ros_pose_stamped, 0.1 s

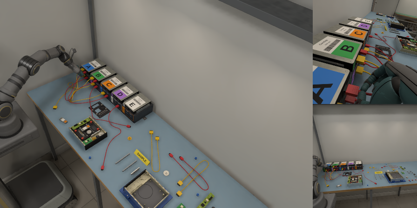R 618 143 78, 53 -1 -85, -20 -97 -11, 0, tips 15 30 90, 16 42 92, 6 37 54. Base. Camera -31 -1082 1203, 54 44 -72, 71 -70 10
pose: {position: {x: 0.6180, y: 0.1432, z: 0.0777}, orientation: {x: -0.955, y: 0.113, z: -0.273, w: 0.028}}
gripper: {position: 0.0000}
thumb: {thumb_x: 0.0151, thumb_y: 0.0300, thumb_z: 0.0903}
index: {index_x: 0.0160, index_y: 0.0424, index_z: 0.0918}
middle: {middle_x: 0.0059, middle_y: 0.0374, middle_z: 0.0535}
base: {forward: 0.0000, left: 0.0000, turn_left: 0.000}

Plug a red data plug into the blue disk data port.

pose: {position: {x: 0.6214, y: 0.1448, z: 0.0776}, orientation: {x: -0.957, y: 0.110, z: -0.269, w: 0.028}}
thumb: {thumb_x: 0.0161, thumb_y: 0.0373, thumb_z: 0.0874}
index: {index_x: 0.0180, index_y: 0.0339, index_z: 0.0863}
middle: {middle_x: 0.0058, middle_y: 0.0373, middle_z: 0.0535}
